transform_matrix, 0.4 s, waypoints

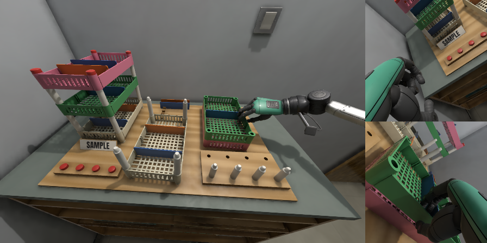R 534 -327 961, 44 26 -86, 19 91 37, 22, tips 15 28 124, 23 65 125, 6 65 125, -10 40 66, -21 39 59. L 226 445 1112, 0 0 -100, -99 15 0, 19, tips 17 -23 107, 17 -71 107, 7 -44 74, -10 -40 66, -21 -39 60. Base. Camera 148 -9 1295, 76 -9 -65, -10 -99 1
right matrix: -0.877 0.191 0.442 0.534 0.328 0.909 0.257 -0.327 -0.352 0.370 -0.860 0.961; gripper: 0.022; thumb: 0.015 0.028 0.124; index: 0.023 0.065 0.125; middle: 0.006 0.065 0.125; ring: -0.010 0.040 0.066; little: -0.021 0.039 0.059
left matrix: -0.150 -0.989 -0.001 0.226 -0.989 0.150 0.001 0.445 -0.001 0.001 -1.000 1.112; gripper: 0.019; thumb: 0.017 -0.023 0.107; index: 0.017 -0.071 0.107; middle: 0.007 -0.044 0.074; ring: -0.010 -0.040 0.066; little: -0.021 -0.039 0.060
base: 0.000 0.000 0.000

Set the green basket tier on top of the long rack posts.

right matrix: -0.877 0.191 0.441 0.534 0.327 0.909 0.257 -0.328 -0.352 0.370 -0.860 0.961; gripper: 0.010; thumb: 0.015 0.034 0.124; index: 0.023 0.058 0.125; middle: 0.006 0.058 0.125
left matrix: -0.148 -0.989 -0.001 0.226 -0.989 0.148 0.002 0.445 -0.002 0.002 -1.000 1.112; index: 0.017 -0.071 0.108; middle: 0.006 -0.044 0.074
